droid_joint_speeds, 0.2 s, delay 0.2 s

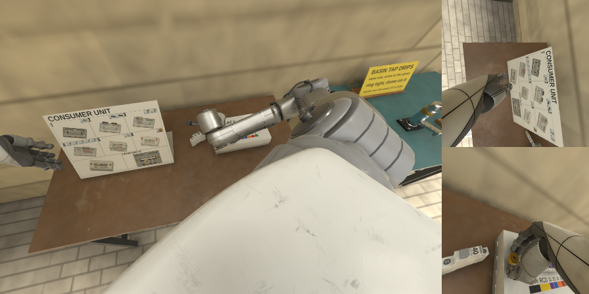R joints 23 59 -65 117 15 -94 126, 492 -379 77, -1 0 -100, 52 -85 0, 32, tips 15 27 134, 25 75 135, 7 75 135, -11 44 71. L joints 42 38 -20 101 -116 92 -50, 617 84 354, 15 -88 -45, -27 -48 84, 40, tips 30 -104 101, 29 -155 104, 5 -166 111, -19 -156 105. Torso joints 935. Base. Head -43 58. Camera 103 -47 759, 38 -36 -85, -69 -73 0

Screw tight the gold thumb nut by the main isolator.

[-0.03, 0.54, -0.27, -0.10, -0.52, 1.74, -1.12, 0.69, 0.000, 0.000, 0.000, 0.000, 0.000, 0.000, 0.000, 0.000, 0.000, 0.000, 0.000, 0.000, 0.00, 0.00, 0.00, -0.01, 0.00, -0.01, -0.01, 0.62, 0.000, 0.000, 0.000, 0.000, 0.000, 0.000, 0.000, 0.000, 0.000, 0.000, 0.000, 0.000, 0.002, 0.000, 0.000, 0.00, 0.00, 0.00]
